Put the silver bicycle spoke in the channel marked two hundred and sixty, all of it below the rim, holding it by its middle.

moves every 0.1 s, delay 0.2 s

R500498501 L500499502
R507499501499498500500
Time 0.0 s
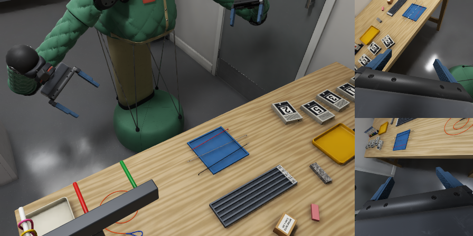C545 R429646415577563488454541421110e328691499 L573630524486567427419535548110e622674650

R518501499498496499500
R530503497496493499500
R541505496495490498500
R548506495495488498500
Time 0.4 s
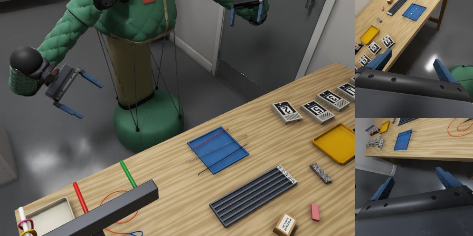C545 R436647414578562490459539418110e329690495 L573630524486567428419535548110e622674650

R552507494494487498500
R554507494494486498500
R554508495494486497460
R553508495494487497460e529496467
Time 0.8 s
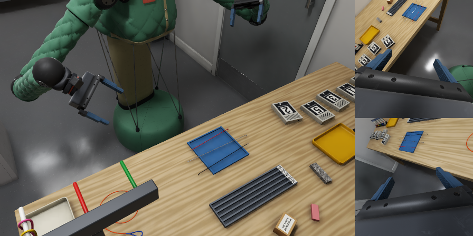C545 R457650411580559501476533409110e335685482 L573630524486568428419534548110e622674650

R553509495493487497460e534499468
R554509495493487497460e538501468
R553510495493487497460e542503470
R553511495494487498466e547506473
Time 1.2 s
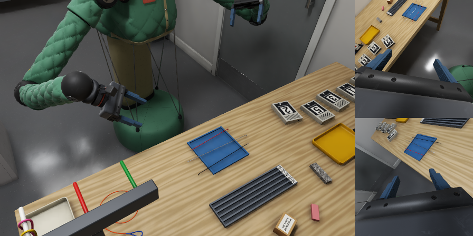C545 R482656408581557512498524403049e347684470 L573630524486568428419534548110e622674650

R553512496494487498500e551508475
R553513496494486497500e553510478
R552514496493486497500e555510480
R552515496493487497500e557509483 L500498501
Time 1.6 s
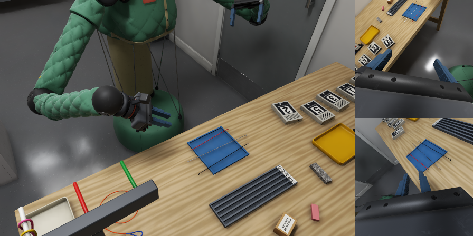C545 R501661406580556522515517403025e366687460 L573631524486568428419534548110e622674650

R552517497494487498500e557509486
R549518497494487498500e555507488
R545518498494488498500e551505490
R538517499495490498500
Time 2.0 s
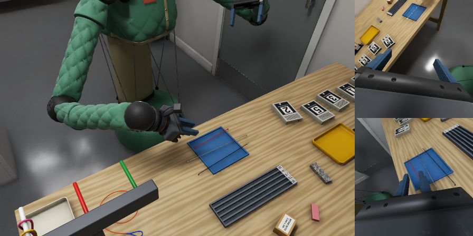C545 R524670403576556534537507407025e388690454 L574630524486568428419534548110e622674650

R532516500495491498500
R525514500496493499500
R518511500497495499500
R510506500
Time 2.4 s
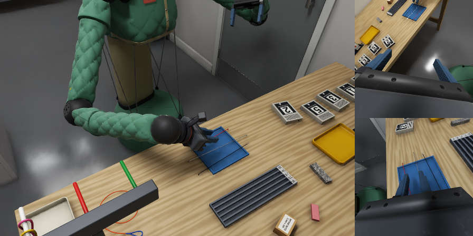C545 R536676403573556540547501412025e402691451 L574630524486567428419534548110e623674650

R504502501499499500500
hold
hold
hold
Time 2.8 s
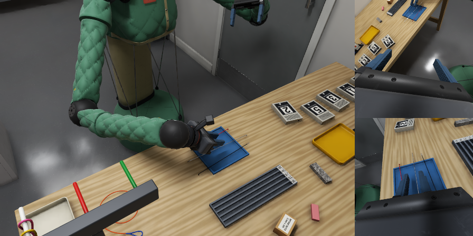C545 R539678403572557540549500413025e404691451 L574630524486567428419535548110e623674650

R500498501
hold
R499496502
hold
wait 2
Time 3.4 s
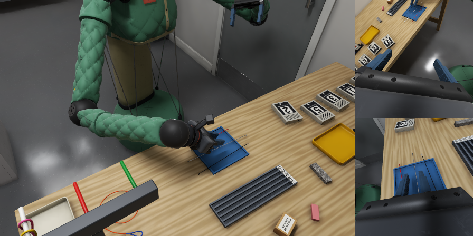C545 R539677403572557540549500413025e404691451 L574630524486567428419534548110e623674650

R503507502
R506515503
R506518503
R504514502
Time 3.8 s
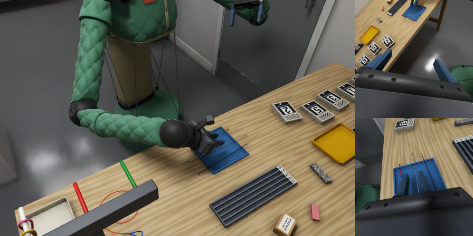C545 R540681403572557540549500413025e405692452 L574630524486567428419534548110e623674650

R502511502
R500509501
R500506501
R500503501e508504503
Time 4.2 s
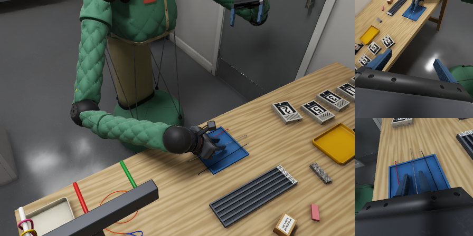C545 R541687404572557540549500413025e405694453 L574630524486567428419534548110e623674650

Re508503502
hold
hold
R499498501500500500475
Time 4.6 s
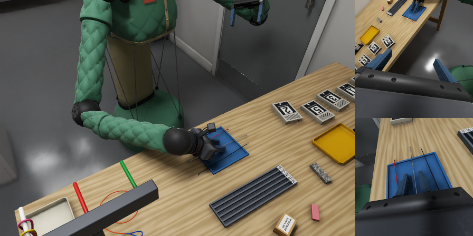C545 R541688404572557540549500413025e406695454 L574630524486567428419534548110e622674650

hold
hold
hold
hold
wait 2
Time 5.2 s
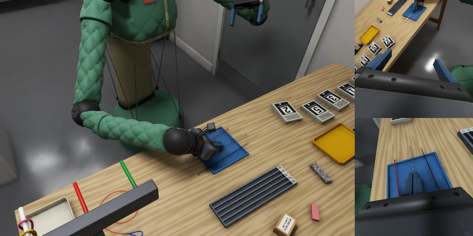C545 R541688404572557540549500413000e406695454 L574630524486567428419534548110e622674650

hold
R501491498
R503483494
R507478486
R511479477
R515481467
R518485460
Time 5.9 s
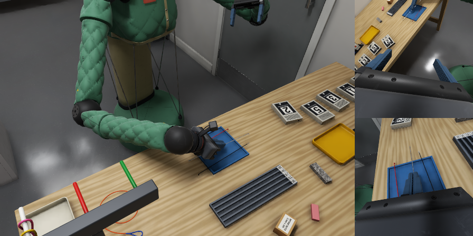C545 R544681398572557541549500413000e411690450 L574630524486567428419534548110e622674650

R520489457500499500500e544476484
R520492457e547474485
R520496457
R519499458
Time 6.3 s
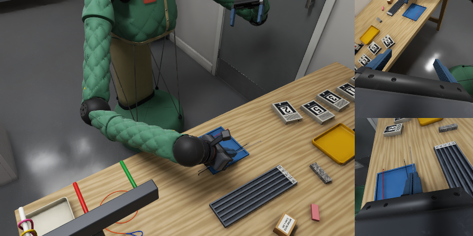C545 R552677380571556542550501414000e426680443 L574631524486567428419534548110e623674650

R517502462
R514505469
R510508478
R506509486
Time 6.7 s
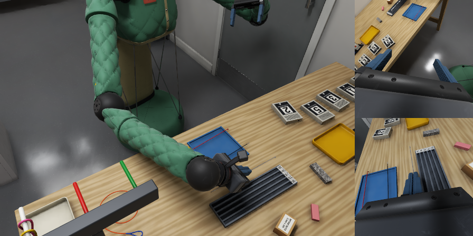C545 R559678364571556542551501414000e441668438 L574630524486567428419534548110e623674650

R502506495
R500501499
hold
hold
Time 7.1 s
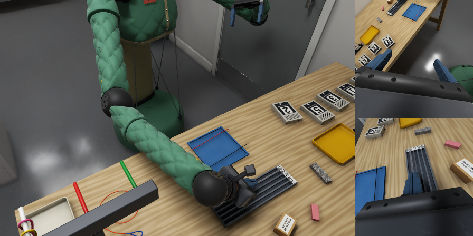C545 R561681361571556542550500414000e445665437 L574630524486567428419534548110e623674650

R499504501
R499508501
R499509501
R499507501
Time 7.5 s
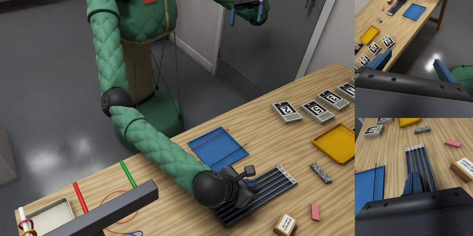C545 R561683361571557541550500413000e445666438 L574630524486567428419534548110e623674650

R499504501499500500500
R500501501
R500499501
R499499501
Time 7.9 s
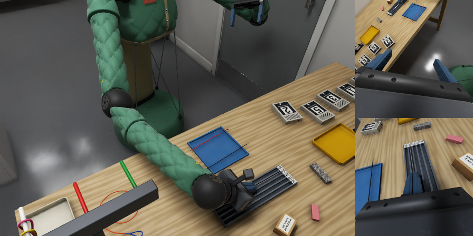C545 R561685360571557541550500413000e445667438 L574630524486567428419534548110e623674650

hold
hold
R500498501500500500512
hold
hold
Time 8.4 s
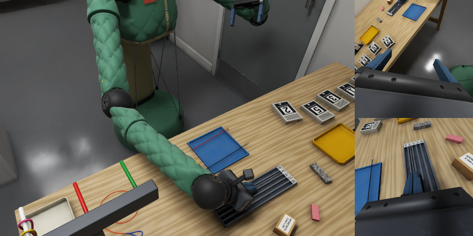C545 R561686360571557541550500413000e445667438 L574630524486567428419534548110e623674650

hold
R498496501
R496489500
R492480497500500500540
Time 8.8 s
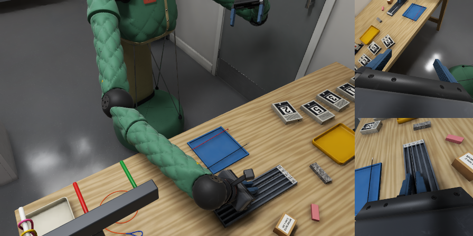C545 R561685360571557541550500413012e445667438 L574630524486567428419534548110e623674650

R485471492500500499540
R477465488500500499536e500484492
R472465485
R469468484
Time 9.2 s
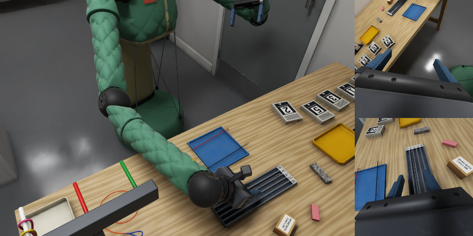C545 R555675357572556541550499413070e441663436 L574630524486567428419534548110e623674650

R468471483
R470475485
R477480488
R483487491
